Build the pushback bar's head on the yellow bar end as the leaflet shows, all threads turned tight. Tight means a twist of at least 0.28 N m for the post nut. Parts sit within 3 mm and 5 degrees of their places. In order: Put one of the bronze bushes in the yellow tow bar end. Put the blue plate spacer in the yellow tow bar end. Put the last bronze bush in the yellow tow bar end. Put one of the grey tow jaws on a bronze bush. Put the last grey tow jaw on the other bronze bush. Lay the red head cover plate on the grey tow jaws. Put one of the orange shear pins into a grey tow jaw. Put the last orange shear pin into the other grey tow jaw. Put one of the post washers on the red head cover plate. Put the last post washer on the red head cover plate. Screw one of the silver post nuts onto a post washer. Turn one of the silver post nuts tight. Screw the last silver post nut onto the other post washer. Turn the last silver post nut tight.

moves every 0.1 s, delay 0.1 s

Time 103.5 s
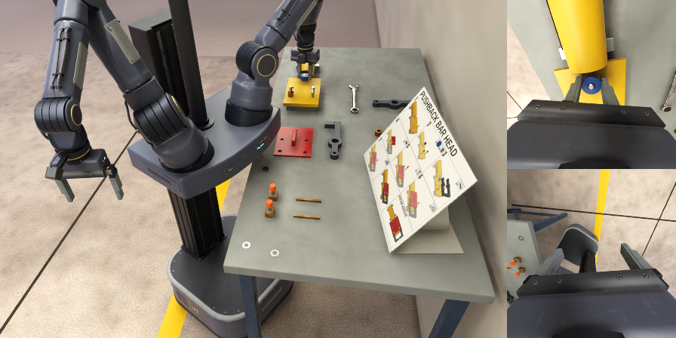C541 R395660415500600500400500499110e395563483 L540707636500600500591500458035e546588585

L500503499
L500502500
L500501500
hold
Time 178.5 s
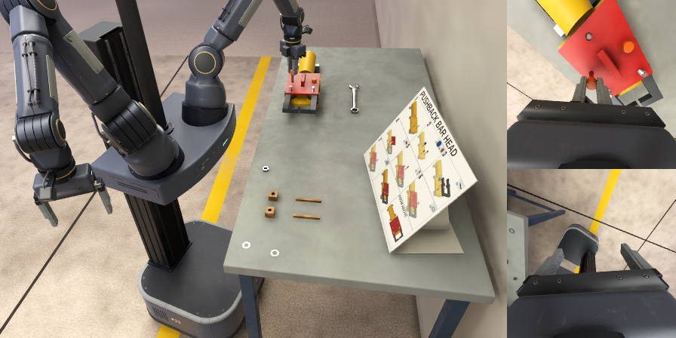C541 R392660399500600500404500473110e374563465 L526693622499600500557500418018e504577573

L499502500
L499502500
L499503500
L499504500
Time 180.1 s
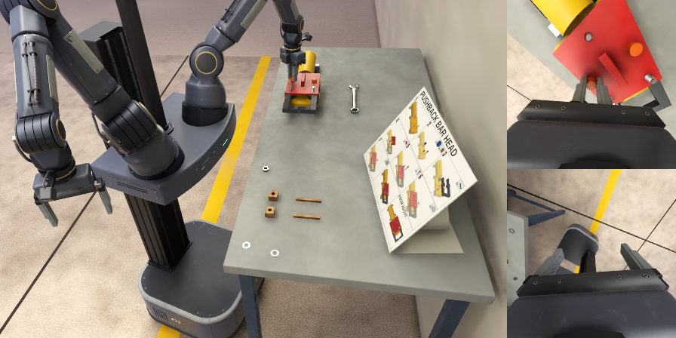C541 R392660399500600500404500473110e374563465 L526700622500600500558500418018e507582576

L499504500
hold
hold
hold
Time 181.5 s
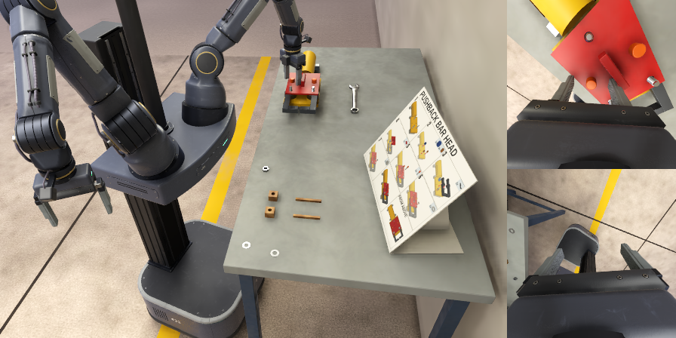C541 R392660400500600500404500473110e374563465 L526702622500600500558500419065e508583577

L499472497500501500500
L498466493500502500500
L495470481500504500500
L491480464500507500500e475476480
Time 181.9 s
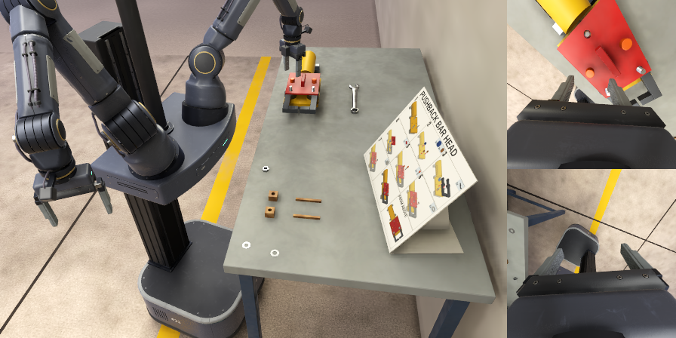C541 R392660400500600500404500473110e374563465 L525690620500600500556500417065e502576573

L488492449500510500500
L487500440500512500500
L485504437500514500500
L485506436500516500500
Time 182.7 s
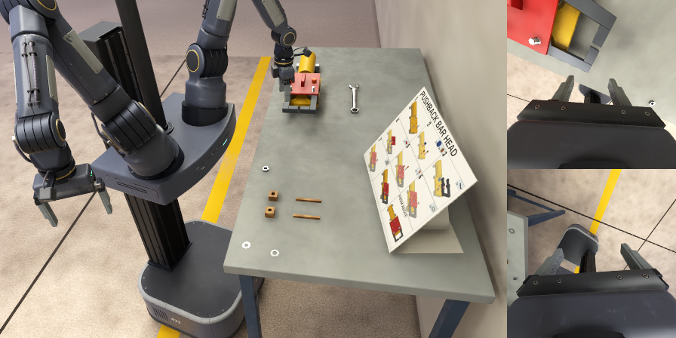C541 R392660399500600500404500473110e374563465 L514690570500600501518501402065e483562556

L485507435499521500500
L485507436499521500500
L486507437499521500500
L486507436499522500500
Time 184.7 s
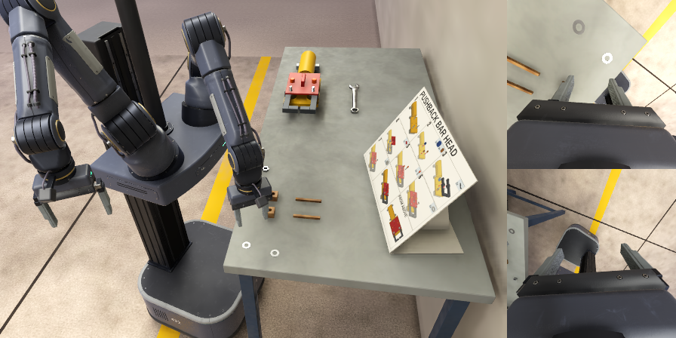C541 R392660399500600500404500473110e374564466 L485707431500600501404501471065e463591483

L495501480499503501500
L498500492
hold
hold
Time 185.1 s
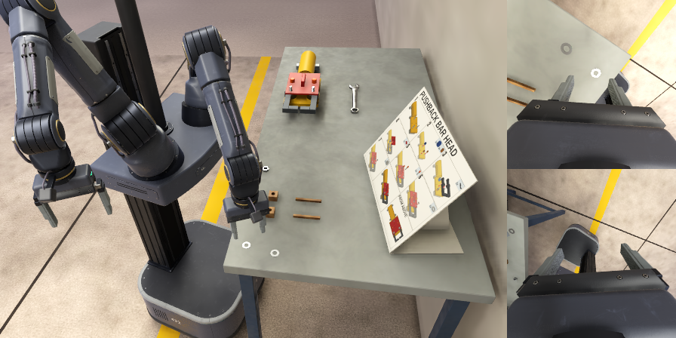C541 R392660399500600500404500473110e374564466 L483708423500600500403500475065e463598479

hold
hold
hold
L501500502
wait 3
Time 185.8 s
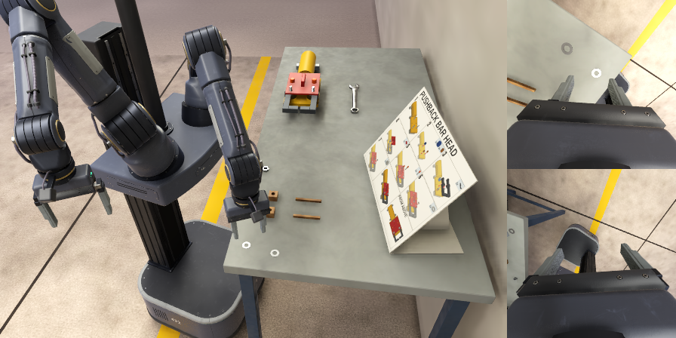C541 R392660399500600500404500473110e374564466 L484708424499600500403500475065e463598479

L499509502
L499518502
L500523503e497514492
L500523502e497515492
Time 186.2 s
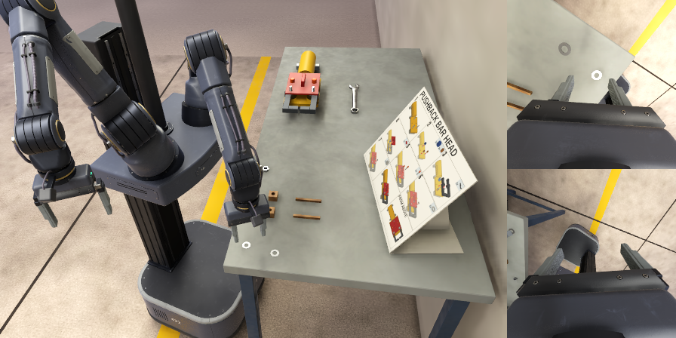C541 R392660399500600500404500473110e374564466 L483713424499600500403499475065e463600478

L499517501e500512494
L500511501e501508497
L500506502e500504498
L500503501e500502499
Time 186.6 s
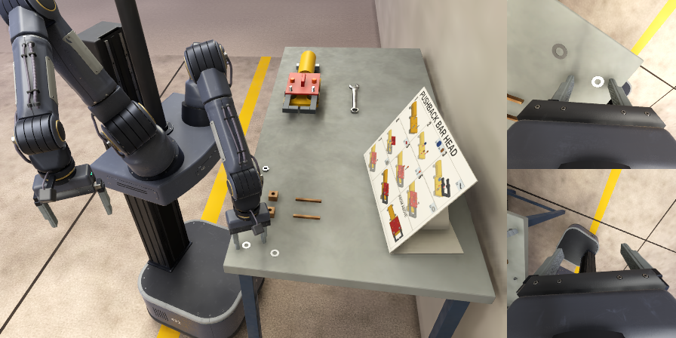C541 R392660399500600500404500472110e374564465 L484720424500600500403500475065e463605475

Le500501500
hold
hold
hold
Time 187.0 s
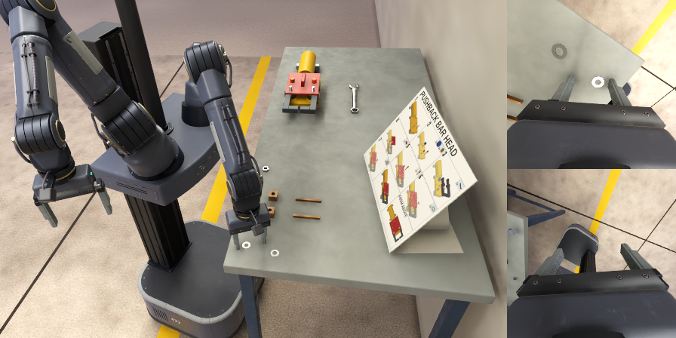C541 R392660399500600500404500473110e374564465 L484720424500600500403500474065e463606475

L500500501500500500460
L500500501500500500460
L500500501500501500460
L500500501500501500460
L500500501500500500460
L500500501500499500466
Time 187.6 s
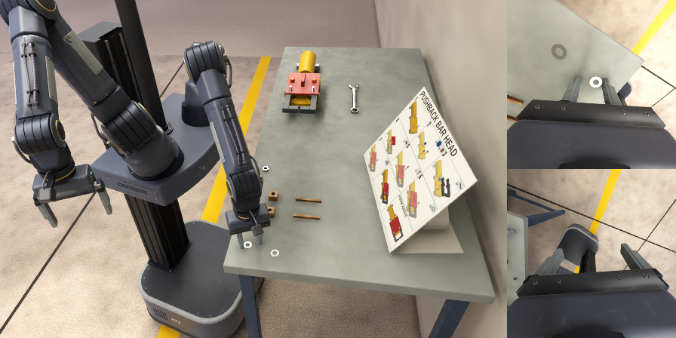C541 R392660399500600500404500473110e374564465 L483720424500600500403500475034e463606475

hold
hold
hold
hold
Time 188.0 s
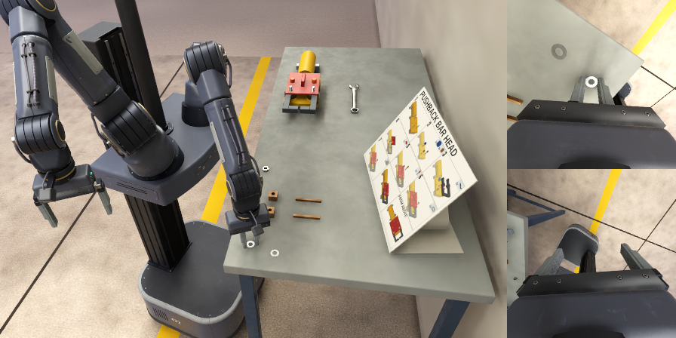C541 R392660399500600500404500473110e374564466 L483720424500600500403500474023e463606475

hold
hold
L500500502500500500510
L500500502500500500508
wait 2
L501500501500495500500
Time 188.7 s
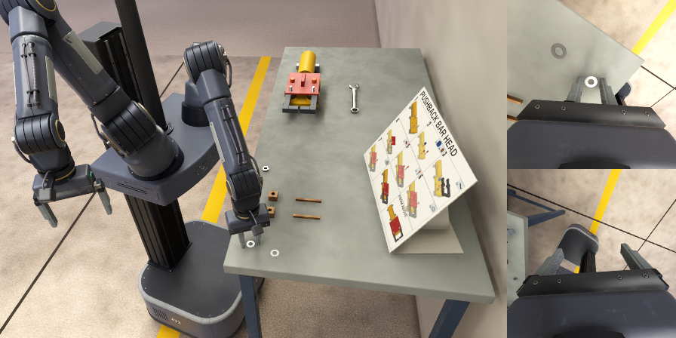C541 R392660399500600500404500473110e374564466 L483720424500600500403500474031e463606475

L500500501500486500500
L500500501500480500500
L500500501500477500500
L499500501500482500500
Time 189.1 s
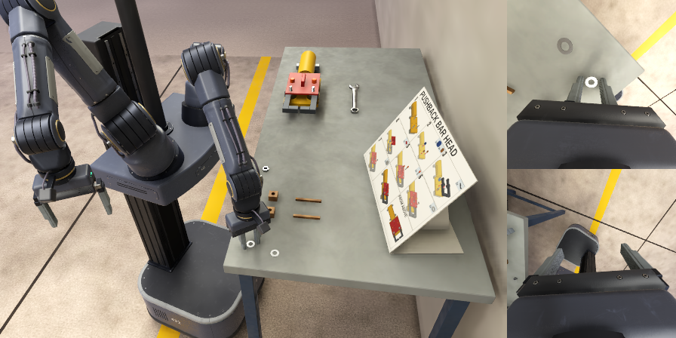C541 R392660399500600500404500473110e374564466 L484720424500600500411500454031e461606475

L500500501500491500500
L500500501
hold
hold
L500500501499500500470
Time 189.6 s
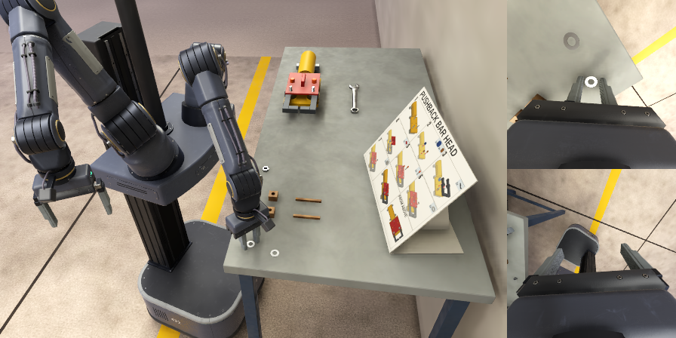C541 R392660399500600500404500473110e374564466 L483720424500600500418500443031e460607474

hold
hold
hold
hold
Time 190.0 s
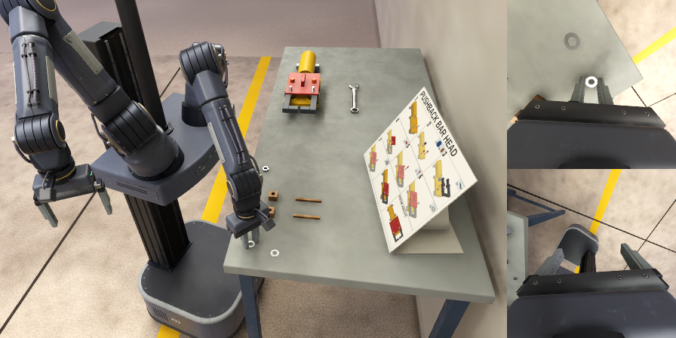C541 R392660399500600500404500473110e374564466 L484720424500600500418500443021e460606475

hold
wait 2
L500489501
L500477502
L501467504
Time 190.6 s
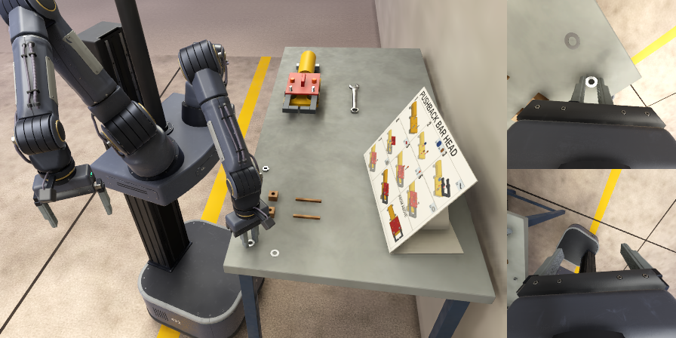C541 R392660399500600500404500473110e374564465 L483717424500600500418500443021e460605475

L502464509500498500500
L508467523501495500500
L514476539501493500500
L519483552500491500500
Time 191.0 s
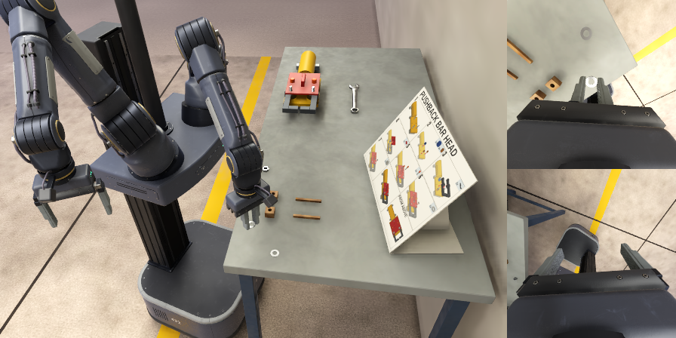C541 R392660399500600500404500473110e374564466 L486704431500600500421500439021e459594481

L521488559500489500500e507470526
L522492560500487500500
L521493560501486500500
L522494561501485500500
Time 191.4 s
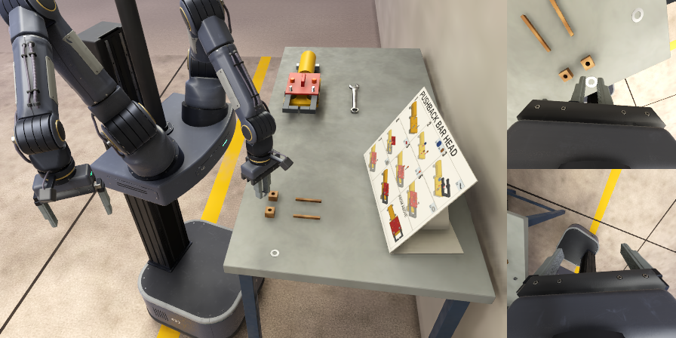C541 R392660399500600500404500473110e374564465 L495699456500600499433499426021e463580493

L522494562500484500500
L522494560500483500500
L522494561501482500500
L522494561501482500500
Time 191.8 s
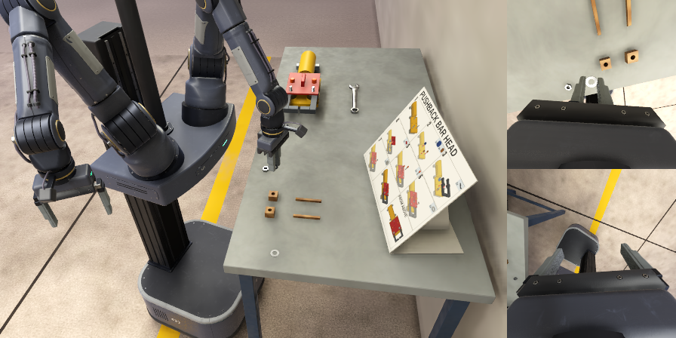C541 R392660399500600500404500473110e374564465 L504696482500600499453499412021e470572506

L522494561501482499500e514489526
L522494561500481499500e514491526
L521494560500481500500
L522494561501481500500
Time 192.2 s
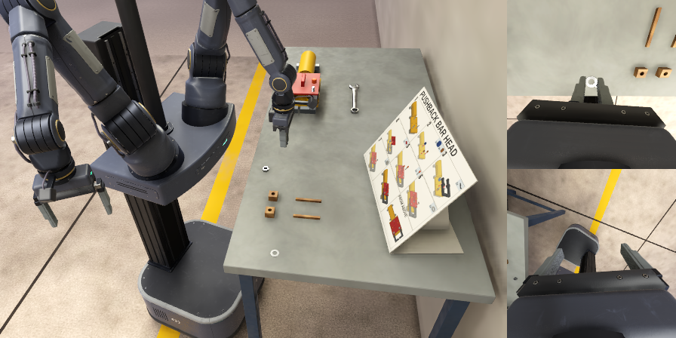C541 R392660399500600500404500473110e374563465 L513694509500600499479499402021e477567518

L523495560501482500500
L523495561501482500500
L522494560500482500500
L522494560500482500500
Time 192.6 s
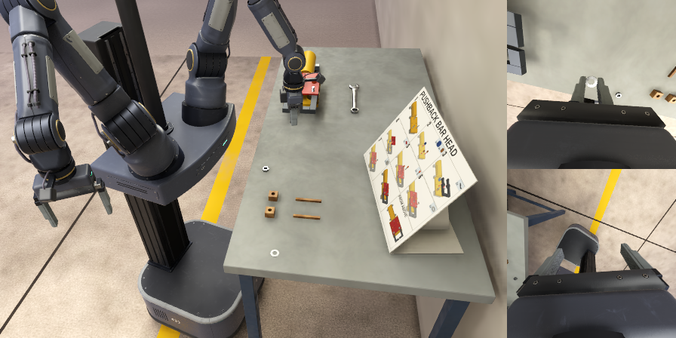C541 R392660399500600500404500473110e374563465 L522692535500600500507500400021e484564532

L522494561501483500500
L522494560501484499500
L523494561501484499500e516507520
L522494561500485500500e518509518
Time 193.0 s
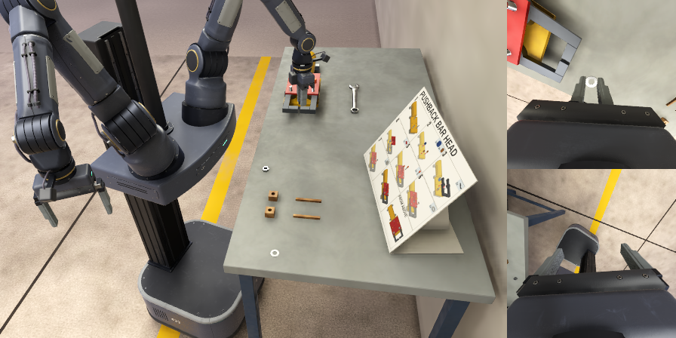C541 R392660399500600500404500473110e374563465 L531689561500600500532500405021e490565545

L522495561500486500500
L522497559501488500500
L520500557501489500500
L517505549500491499500
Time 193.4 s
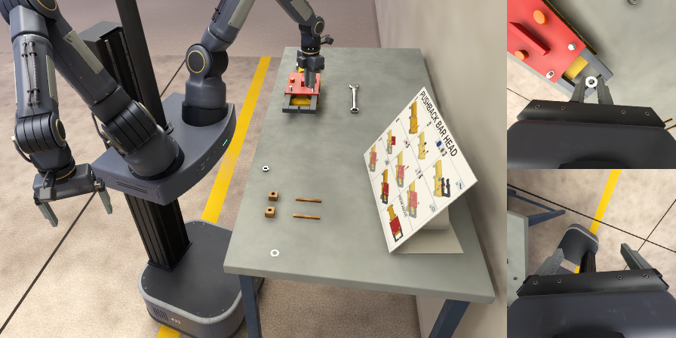C541 R392660399500600500404500473110e374563465 L540688588499600500551500414021e499570553

L513511537500494499500
L507517522
L502519507500499500500
L500512501
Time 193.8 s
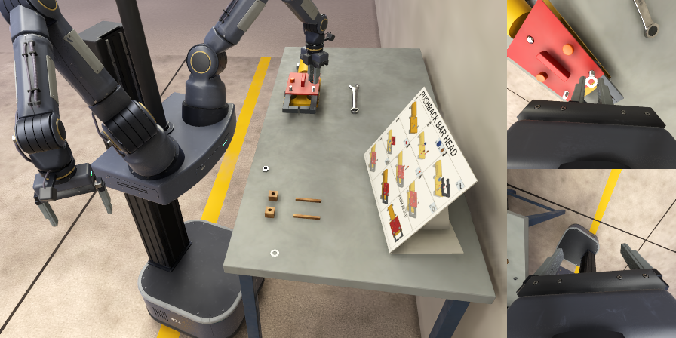C541 R392660400500600500404500473110e374563465 L545693602500600500557500418021e508578561

hold
hold
L499499499
hold
L499499499
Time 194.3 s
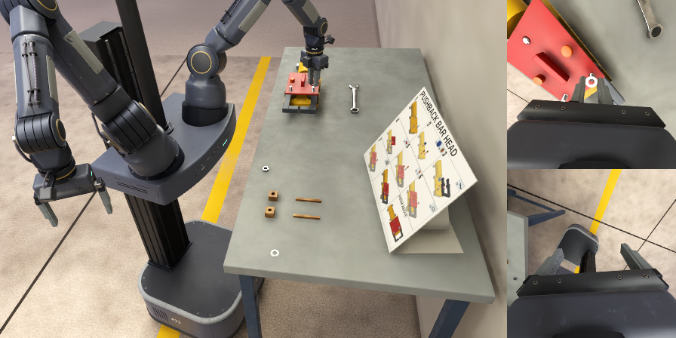C541 R392660399500600500404500473110e374563465 L545696602500600500557500418021e510580562

L499499498
hold
hold
hold
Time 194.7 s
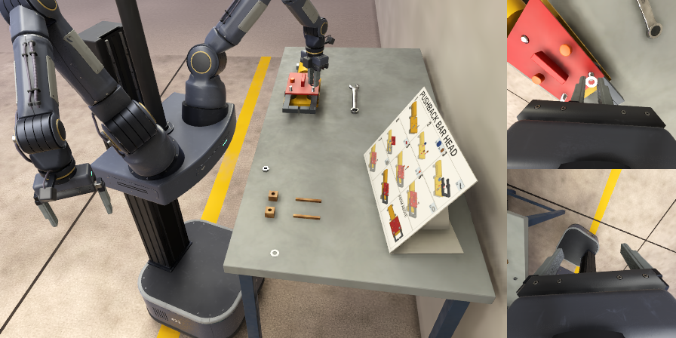C541 R392660399500600500404500473110e374563465 L545695601500600500557500418021e509580561

L499501500
L499503501
L498504501
L499504500
L499503499
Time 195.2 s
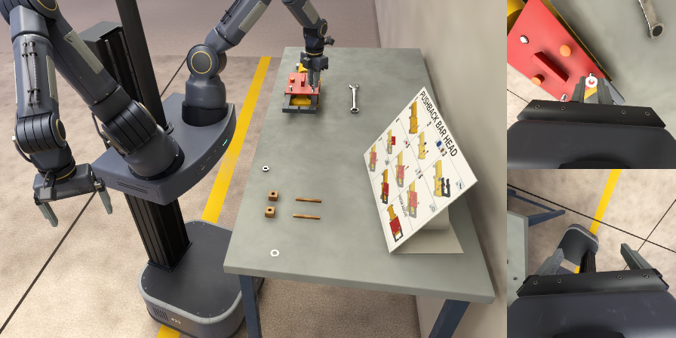C541 R392660399500600500404500473110e374563465 L545697601500600500557500418021e510580562

L500502500
L500501500
L500501500
L499502500
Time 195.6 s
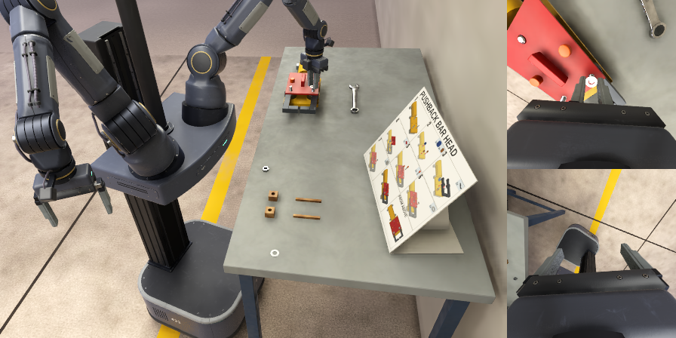C541 R392660399500600500404500473110e374563465 L545698601500600500557500418021e511581562

L499502500
L499502500
L499503500
L499504500
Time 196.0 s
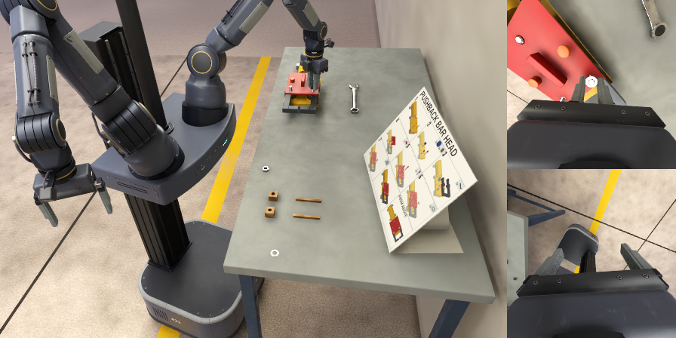C541 R392660399500600500404500473110e374563465 L545699601500600500557500418021e511582562

L499505500
L499505500
L499506500
L499504500
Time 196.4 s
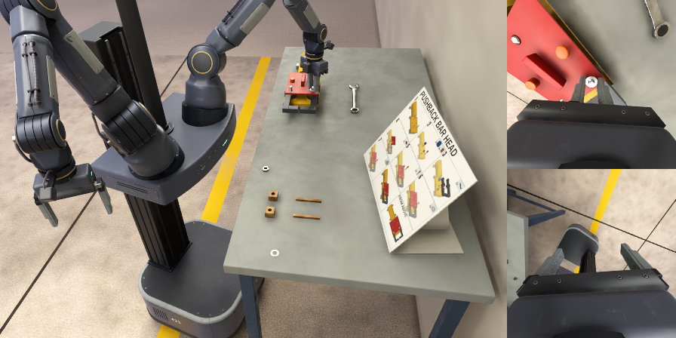C541 R392660399500600500404500473110e374563465 L545701601500600499557500418021e512583563

hold
L499500500
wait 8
L499499500500500500540
L499499500500499500540
